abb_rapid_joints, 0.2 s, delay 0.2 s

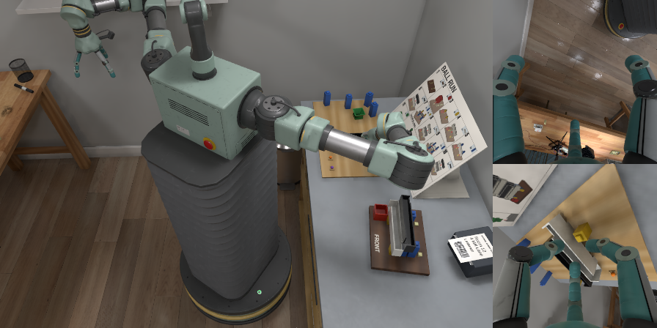R joints 93 89 -118 120 -120 48 56, 401 -413 91, 40 21 -89, -80 55 -23, 36, tips 0 -25 146, 23 13 146, -22 13 147. L joints 99 41 72 115 -61 -120 -28, 49 607 280, 0 0 -100, 0 -100 0, 142, tips 0 82 147, 71 -41 147, -71 -41 147. Torso joints 421. Base. Camera -608 -653 1170, 49 42 -77, 58 -81 -7
T_ROB_R: MoveAbsJ [92.5,88.6,-118.2,119.8,-120.0,47.7,55.6], vmax, fine, tool0;
T_ROB_R: g_MoveTo 35.7;
T_ROB_R: Set_thumb [0.0,-25.5,146.2];
T_ROB_R: Set_index [22.6,13.2,146.2];
T_ROB_R: Set_middle [-22.3,13.0,146.8];
T_ROB_L: MoveAbsJ [99.4,41.2,72.5,115.4,-60.6,-119.8,-27.6], vmax, fine, tool0;
T_ROB_L: g_MoveTo 142.1;
T_ROB_L: Set_thumb [0.0,82.0,146.6];
T_ROB_L: Set_index [71.1,-41.1,146.5];
T_ROB_L: Set_middle [-71.1,-41.0,146.5];
Set_torso [421.1];
Set_base [0.0,0.0,0.0];

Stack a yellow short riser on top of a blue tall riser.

T_ROB_R: MoveAbsJ [88.1,86.0,-120.3,117.2,-122.5,40.8,60.6], vmax, fine, tool0;
T_ROB_R: g_MoveTo 35.9;
T_ROB_R: Set_thumb [0.0,-25.4,145.7];
T_ROB_R: Set_index [22.3,13.3,146.2];
T_ROB_R: Set_middle [-22.4,12.4,147.0];
